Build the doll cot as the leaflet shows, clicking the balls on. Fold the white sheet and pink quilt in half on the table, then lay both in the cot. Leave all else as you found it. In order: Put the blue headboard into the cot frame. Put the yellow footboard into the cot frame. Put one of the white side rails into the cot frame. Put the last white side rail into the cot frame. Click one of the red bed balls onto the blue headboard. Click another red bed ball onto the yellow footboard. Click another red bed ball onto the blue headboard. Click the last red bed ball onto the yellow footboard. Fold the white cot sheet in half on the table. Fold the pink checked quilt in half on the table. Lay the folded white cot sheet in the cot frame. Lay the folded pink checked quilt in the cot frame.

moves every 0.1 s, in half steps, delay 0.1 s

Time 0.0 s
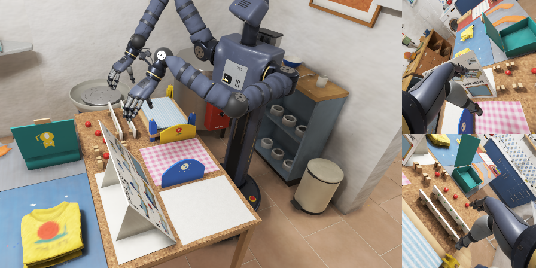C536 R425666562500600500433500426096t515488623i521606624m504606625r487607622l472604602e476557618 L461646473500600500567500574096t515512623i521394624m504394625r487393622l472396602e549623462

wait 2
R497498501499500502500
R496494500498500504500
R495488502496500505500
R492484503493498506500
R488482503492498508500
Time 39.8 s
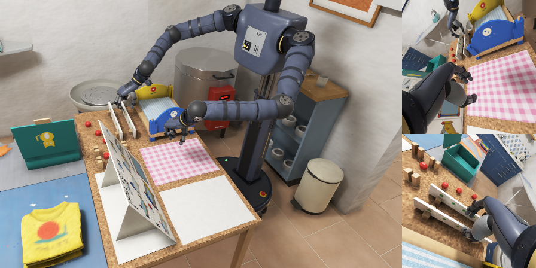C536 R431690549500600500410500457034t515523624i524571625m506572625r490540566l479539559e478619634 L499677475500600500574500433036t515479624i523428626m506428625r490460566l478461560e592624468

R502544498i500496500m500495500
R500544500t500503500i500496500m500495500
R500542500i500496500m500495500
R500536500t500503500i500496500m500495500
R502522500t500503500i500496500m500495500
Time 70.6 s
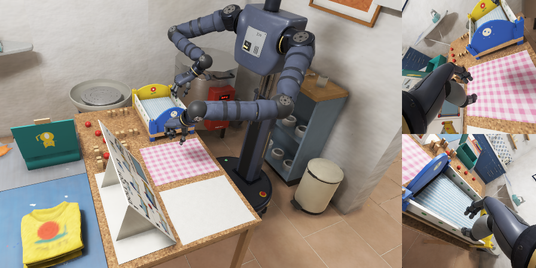C536 R494677573488598512409493460032t515522625i525570626m506569625r490538562l478539557e481621646 L499677475500600500574500433036t515479624i523428626m506428625r490460566l478461560e592624468

R465446442490480488500r500501503e484454499
R504446460489478485500l500500501
R541450480489480485500
R543456488492486490500
R529462489497492495500
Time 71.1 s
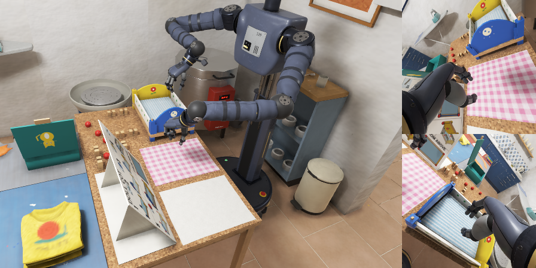C536 R492662561497600502417499444034t515522625i524572625m506571625r491540566l478539559e477612647 L499677475500600500574500433036t515479624i523428626m506428625r490460566l478461560e592624469

R514480493498496498500r500501500
hold
hold
R500500502
B501500501
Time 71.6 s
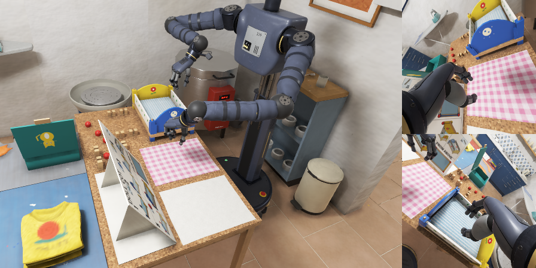C536 R496657559500600500419500441034t515522625i524572625m506571625r491540566l478539560e477611645 L499677475500600500574500433036t515479624i523428626m506428625r490460566l478461560e592624469

B505500508
B512500521
L499502496 B521501538
R497502493 B529502553
L500504492 B535502564
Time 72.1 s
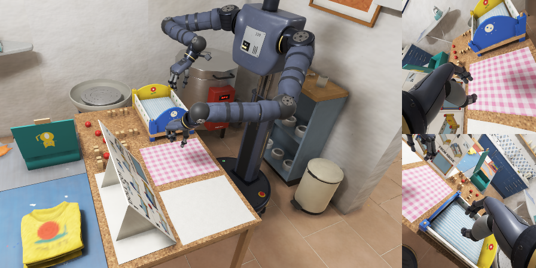C536 R494657552500600500422499437034t515522625i524572625m506571625r491540566l478539560e470611636 L501677468500600499578500437036t515479624i523428626m506428625r490460566l478461560e594624465

L502504494 B540503570
B543504576
R501498498 L503500499 B543504576
B541504571
B538503564
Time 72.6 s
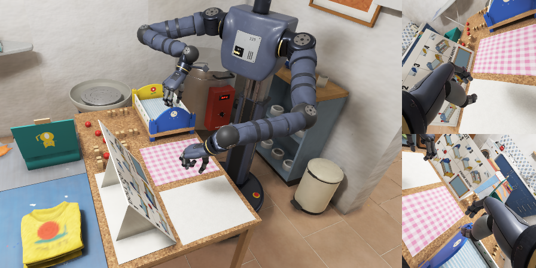C536 R492657510500600500441500419034t515522625i524572625m506571625r491540566l478539560e448611586 L520677430500600500591500459036t515479624i523428626m506428625r490460566l478461560e611624453

L501498503 B533503555
B526502543
R501498506 B517502528
L498496506 B508501512
R498498509 L496496507
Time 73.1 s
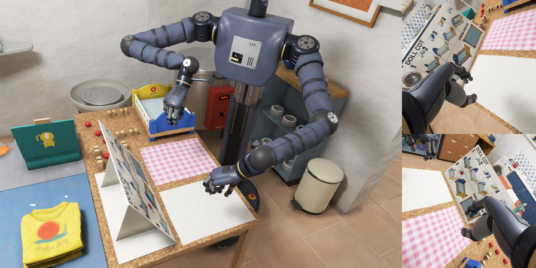C536 R498658480500600500457500410034t515522625i524572625m506571625r491540566l478539560e440611546 L541678407500600500597500477036t515479624i523428626m506428625r490460566l478461560e626624447

hold
hold
hold
hold
hold
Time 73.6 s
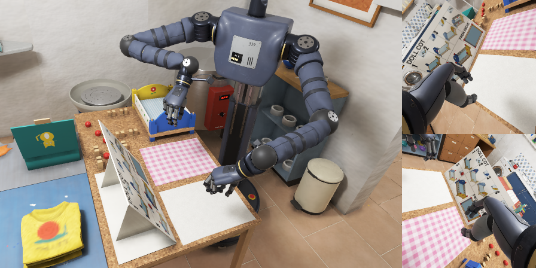C536 R497657480500600500458500409034t515522625i524572625m506571625r491540566l478539560e439611546 L540677407500600500597500477036t515479624i523428626m506428625r490460566l478461560e625624446

hold
R478510505500498500500t500499500i500501500m500502500
R454520508500496500500t500493500i500507500m500507500
R431528517500488500500m500507500
R416532528500478500500
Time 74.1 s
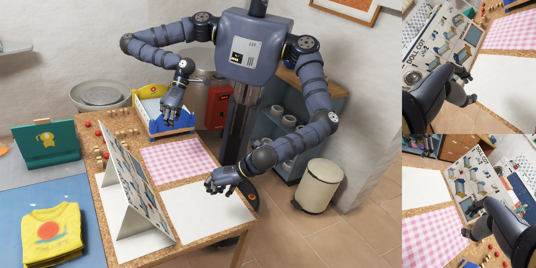C536 R492659480500600500459500409039t514520625i524574625m506574625r491540566l478539560e437610552 L541677407500600500597500477036t515479624i523428626m506428625r490460566l478461560e625624446

R411530537500470500500i500501500
R414528540498466499500
R418524533498464499500
R421522525500464500500
R423522516500464500500
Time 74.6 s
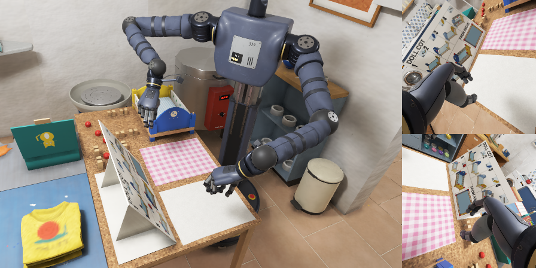C536 R469668489500600500486500401048t514515625i524578625m506578625r491540566l478539560e435599582 L541677407500600500597500477036t515479624i523428626m506428625r490460566l478461560e626624446

R424522509500464500500
R425522499500466500500
R424524494500466500500
R424526485500466500500
R423530477500466500500
